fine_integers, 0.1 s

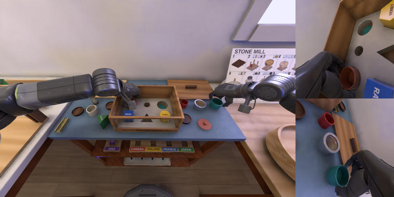R 558 -375 43, 22 -26 -94, 77 64 0, 32, tips 15 14 124, 15 78 125, 6 44 68, -10 40 60, -21 40 54. L 547 84 55, 16 19 -97, -75 66 1, 44, tips 15 -6 124, 15 -87 125, 6 -44 73, -10 -40 64, -22 -40 57. Base. Head 0 32. Camera 202 -2 432, 70 0 -72, 0 -100 0
55836,-37473,4273,12010,25539,-2095,3230,1512,1369,12419,1455,7840,12523,611,4357,6773,-966,4038,6000,-2115,3970,5421,54742,8430,5498,-12010,26467,1612,4416,1456,-605,12433,1459,-8683,12535,639,-4361,7345,-978,-4034,6440,-2187,-3989,5723,0,0,0,-16,5609

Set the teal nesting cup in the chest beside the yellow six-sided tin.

55770,-35553,7381,12006,25543,-2094,1733,1604,2923,12232,1606,6351,12329,610,4355,6517,-966,4138,5737,-2095,4018,5321,54727,8436,9301,-12012,26470,1603,4331,1457,-712,12434,1463,-8704,12535,639,-4366,7382,-975,-4062,6573,-2174,-3983,5881,-6,0,0,-26,5592
